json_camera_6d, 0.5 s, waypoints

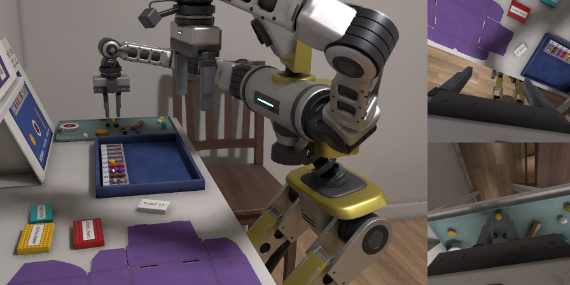R -327 -95 1544, -2 94 33, 96 -7 26, 24. L -36 -83 829, -2 94 33, -40 -31 86, 110. Base. Camera 456, 2 -94 -33
{"right": {"position": [-0.327, -0.095, 1.544], "rotation": [-0.268, -0.323, 0.908, 0.963, -0.071, 0.259], "gripper": 0.024}, "left": {"position": [-0.036, -0.083, 0.829], "rotation": [-0.916, 0.110, -0.385, -0.400, -0.309, 0.863], "gripper": 0.110}, "base": [0.000, 0.000, 0.000]}

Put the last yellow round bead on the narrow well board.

{"right": {"position": [-0.328, -0.083, 1.548], "rotation": [-0.268, -0.322, 0.908, 0.963, -0.070, 0.259], "gripper": 0.024}, "left": {"position": [-0.036, -0.082, 0.829], "rotation": [-0.916, 0.110, -0.385, -0.400, -0.309, 0.863], "gripper": 0.110}, "base": [0.000, 0.000, 0.000]}
